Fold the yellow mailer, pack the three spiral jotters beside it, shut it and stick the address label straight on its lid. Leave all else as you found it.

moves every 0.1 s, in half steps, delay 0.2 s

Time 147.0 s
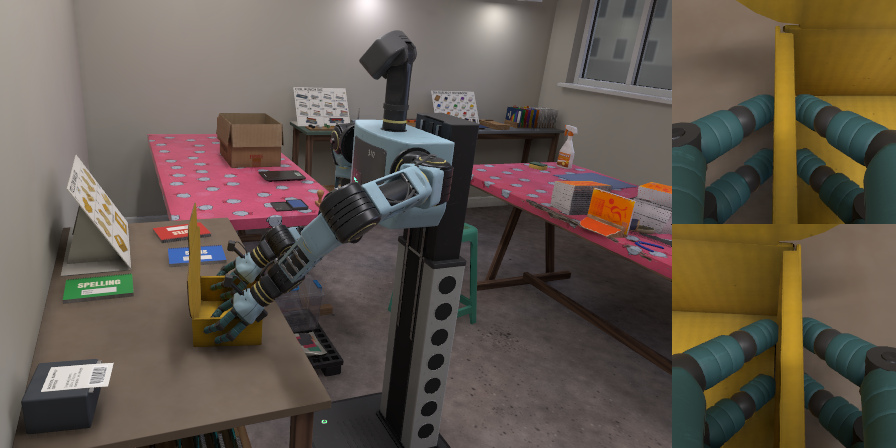C519 R429671583425566491481492598006t518490630i519512632m481510630r481488629e516644648 L439670527426566487484501599006t519511630i519489630m481490631r481512631e512580492

hold
hold
Ri500490496
Rm500495498 L501500502
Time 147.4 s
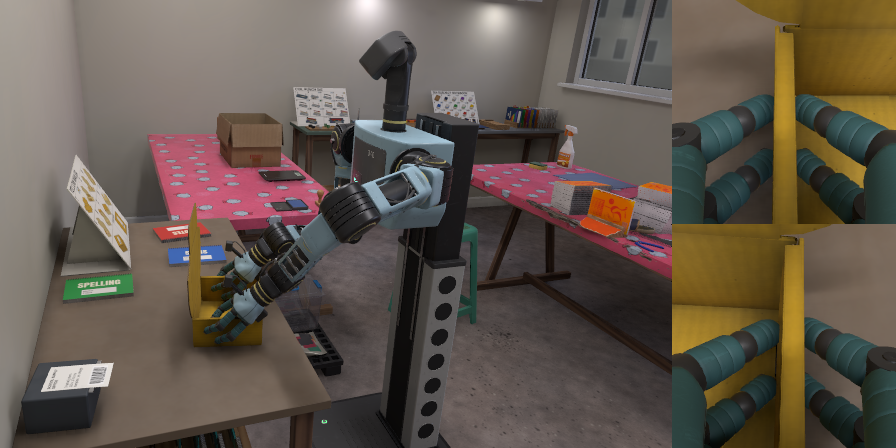C519 R430671583429570491480492598005t518491630i519513632m481511630r481488629e515644647 L439671527427567487484501599006t519511630i519489630m481490630r481512631e512579492

R501496502493502509500t500501499i500495498m500498499r500501500
R501492504485504512500t500501500i500501500m500501500r500501500
R502490506482504513500t500498500i500502500m500502500r500498500
Rt500496500i500505500m500504500r500496500
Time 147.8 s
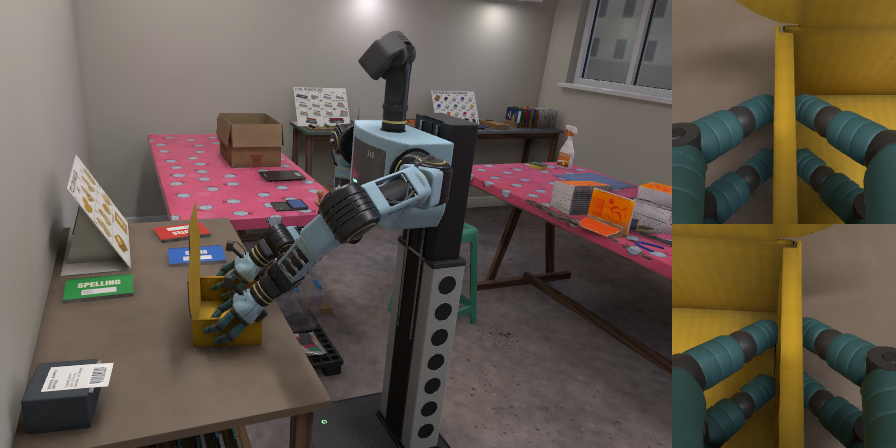C519 R429671583427568491481492598006t518490630i519512632m481510630r481488629e516644648 L439670527427567487484501599006t519511630i519489630m481490630r481512631e512579492

R503488503492502507500t500489500i500511499m500510500r500489501
R503480503t500488500i500510499m500511500
R505460502t500491501i500507500m500508501r500494502
R507442502i500502500e496498495
